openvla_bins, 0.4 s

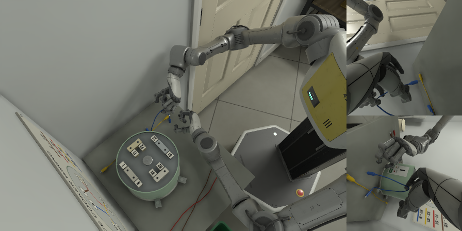R -60 -35 1055, -73 60 32, 47 79 -40, 22, tips 15 24 122, 17 77 124, 7 47 80, -11 44 71. L 18 24 1127, -80 -7 60, -34 87 -35, 23, tips 15 -23 122, 17 -78 124, 7 -47 80, -11 -43 71. Base. Camera 1820, -2 -45 -90

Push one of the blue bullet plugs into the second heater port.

128 128 128 128 128 128 55 128 128 128 128 128 128 128 128 128 128 128 128 106 129 153 125 130 128 57 128 128 128 128 128 128 128 128 128 128 128 128 128 128 128
